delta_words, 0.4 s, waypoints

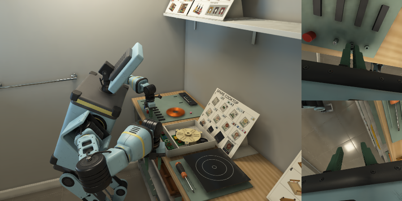R -18 704 810, 0 100 1, 100 0 1, 44. L -32 814 1509, 0 100 0, 27 0 -96, 8. Base. Camera 855, -2 42 91, 100 4 0

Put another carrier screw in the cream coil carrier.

R right 0 L right 27 up 55 near 22 tipaway 0 close 8 B500500500
